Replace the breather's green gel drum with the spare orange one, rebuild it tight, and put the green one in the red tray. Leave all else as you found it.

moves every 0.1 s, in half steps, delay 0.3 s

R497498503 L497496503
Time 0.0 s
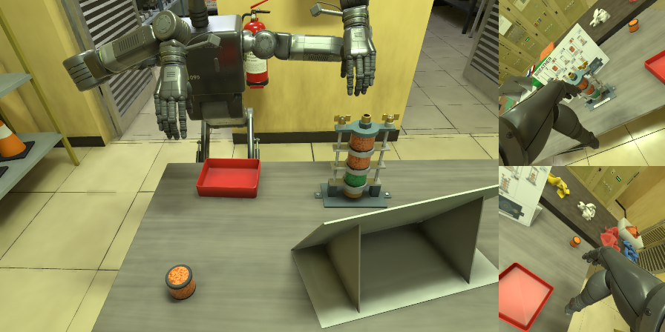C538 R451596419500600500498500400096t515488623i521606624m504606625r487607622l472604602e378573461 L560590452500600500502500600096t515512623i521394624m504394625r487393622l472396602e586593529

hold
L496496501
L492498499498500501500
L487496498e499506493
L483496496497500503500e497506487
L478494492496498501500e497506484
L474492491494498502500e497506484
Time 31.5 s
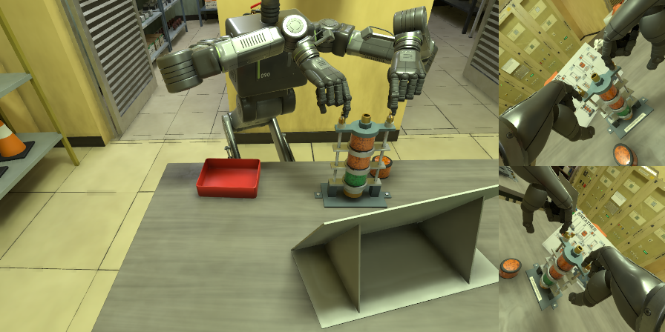C538 R546597426514597478552474418041t515508625i515585625m506544575r490540566l478539560e449570441 L582597426492597475529526592041t515492624i515415625m506457574r490459566l478461560e634598513

R493498451 L506498451
R520498459 L534498466i501496501
R541498474i499502500 L548498486i500495500
R548498498i499504500 L551498514i499495500
R548498522 L541498539
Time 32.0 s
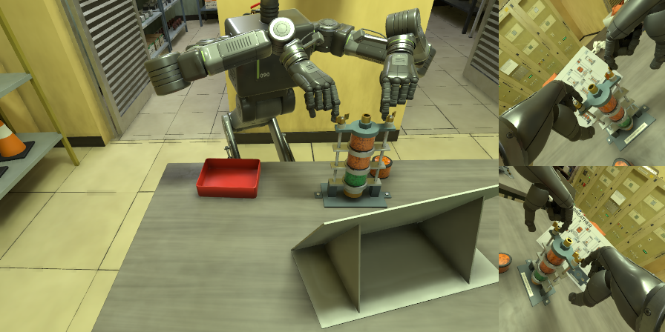C538 R538597420514597478552474418040t515508625i516582625m506544575r490540566l478539560e441572442 L576596419492597476530526592039t515492624i516418625m506457574r490459566l478461560e629597505

R529496544i500504500 L514496554i498502500
R508496556i501502500 L486496554i498506500
R480496551 L459496535i500508501e500494500
R459496535i502497500 L446496507i501508501
R447496506i501496500 L451496476
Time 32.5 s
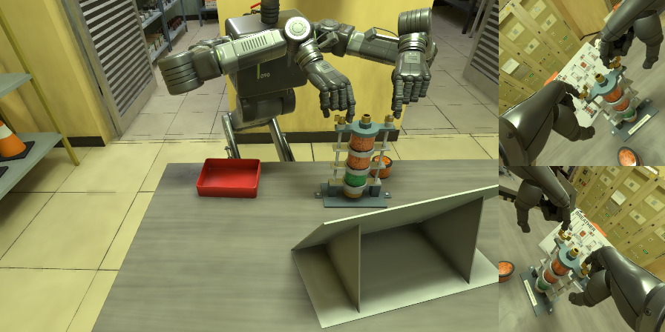C538 R547597421514597478551474418043t515508625i513588625m506544575r490540566l478539560e450571440 L583597424492597475529526592045t515492624i514408625m506457574r490459566l478461560e632598511

R451498479i501495500 L468498456i502502500
R471500459i500495500 L503498451
R493500451 L530500459i500497499
R519498458i499499500 L548500483i499495499
R538498471i498502500 L555498509i498495499
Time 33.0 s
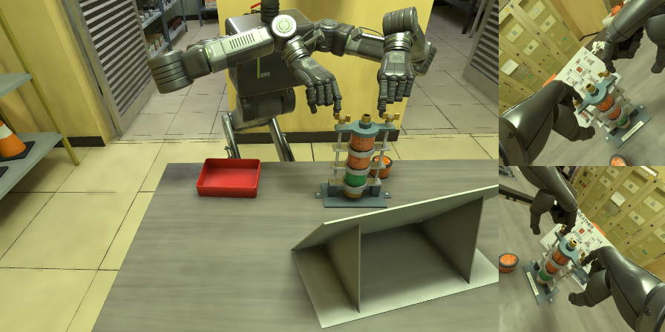C538 R539597425514597478552474419041t515508625i517586625m506544575r490540566l478539560e442571442 L574596421492597475529526592038t515492624i516420626m506457574r490459566l478461560e630597507

R548498498 L544498533i497498500
R548498522i499505500 L524496550
R532496544i500505500 L493496553i498506501
R510496555 L465496543i500508501
R482496550i502500501 L449496514i501507501
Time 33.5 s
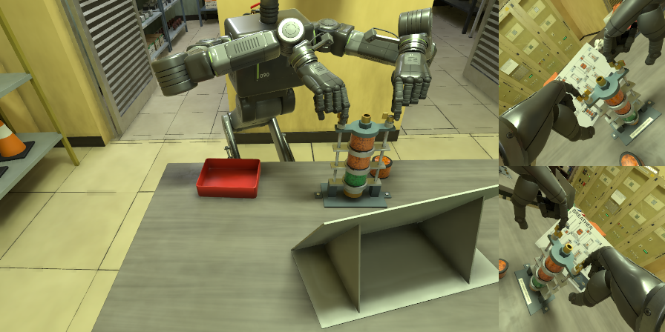C538 R544597417514597479551474418040t515508625i514583625m506544575r490540566l478539560e446572441 L583596420492597475530526592044t515492624i515409625m506457574r490459566l478461560e631597509

R459496535i502497501 L446496486i502505500
R447496506 L466496460
R450498484i500494500 L490498451i502500500
R469498463i500494500 L522498458i501497500
R491500452i499496500 L543500474i500494500
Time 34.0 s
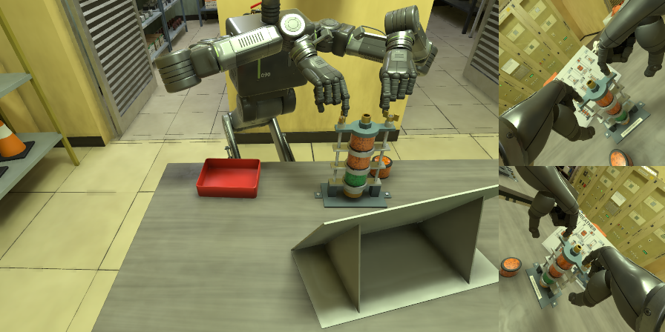C538 R543597427514597478552474418044t515508625i516590626m506544575r490540566l478539560e447570441 L575596424492597475529526592039t515492624i514419625m506457574r490459566l478461560e631598509

R517500455 L554500502i499493500e519498526
R538500468i498502500 L553500526i498495500e531498539
R549500496i498503499 L529498546
R549498521i499504499 L500498555i497506500
R533496543i500504499 L469494544i498508500
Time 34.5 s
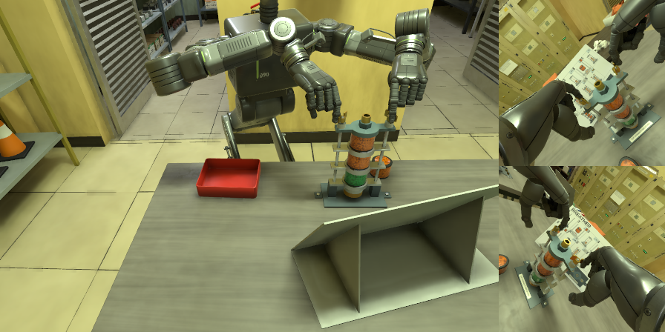C538 R539596418514597478552474418039t515508625i516581626m506544575r490540566l478539560e442572442 L581596418492597476530526592044t515492624i517410625m506457574r490459566l478461560e629597506

R511496553i502503500 L451496523i500509500
R482496550 L448496491i501507500
R462496535i502498501 L460498465i502504501
R450498509i501496501 L488498452
R451498486i500494501 L515500453i501497501
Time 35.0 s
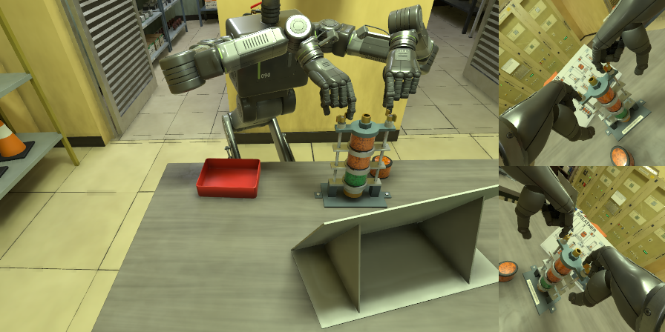C538 R547597422514597478551474418043t515508625i513588625m506544575r490540566l478539560e450571440 L579596426492597475529526592041t515492624i513415625m506457574r490459566l478461560e633597511

R466500466i499494500 L539500472i501495500
R487500453 L553500494i499493500
R514500454 L552500521i498495499
R538498468 L537498544
R547498494i499502500 L506498553i498504500
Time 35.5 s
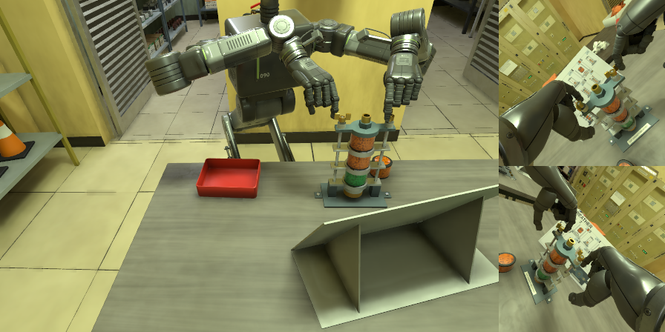C538 R537596423514597478552474419040t515508625i516583626m506544575r490540566l478539560e441572442 L578596418492597476530526592041t515492624i518416626m506457574r490459566l478461560e629597505

R545498517i499504500 L479496547i499506500
R529498522i500504500 L474498528
R514498514i501502500 Li500501500
Ri502500500 L495498504
Ri502499500
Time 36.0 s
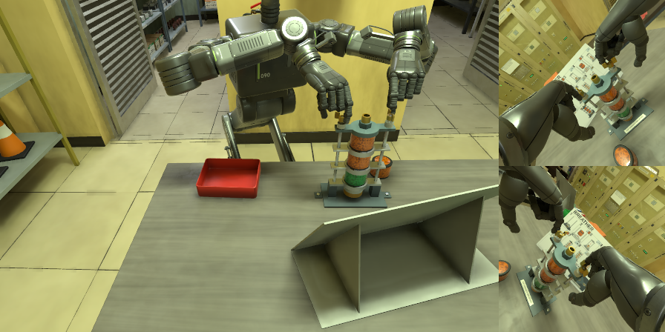C538 R546597419514597478551474418041t515508625i513585625m506544575r490540566l478539560e448572441 L581596426492597475529526592042t515492624i515414625m506457574r490459566l478461560e633598512

hold
Ri502498501
Ri501498501
Ri500499500 L499500498
L498502494
